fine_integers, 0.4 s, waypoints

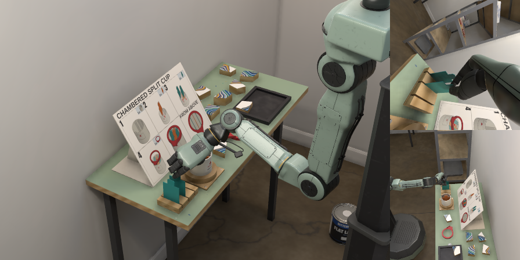R 543 183 116, 54 21 -82, -11 98 17, 0, tips 19 46 149, 22 65 151, 8 53 89, -13 48 80. Camera -569 1154 1390, 58 -55 -60, -70 -71 -2
54293,18330,11626,-808,25473,2676,0,1905,4551,14866,2194,6465,15096,803,5254,8933,-1344,4808,7988

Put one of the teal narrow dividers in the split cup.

54385,17874,14955,-806,25475,2675,24,2141,5984,14340,2511,4913,14465,803,5254,8533,-1344,4808,7588
